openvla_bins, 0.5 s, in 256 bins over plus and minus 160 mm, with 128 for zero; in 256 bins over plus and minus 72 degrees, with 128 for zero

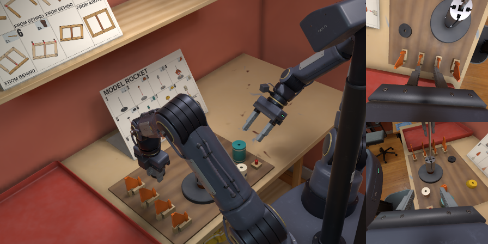R 241 36 1540, -59 80 14, -50 -49 71, 66. L -91 171 1446, 7 71 70, 76 42 -50, 34. Base. Camera 1167, -8 -79 -61

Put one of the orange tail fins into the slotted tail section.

175 99 142 122 126 144 154 114 143 171 92 122 153 61 128 128 128
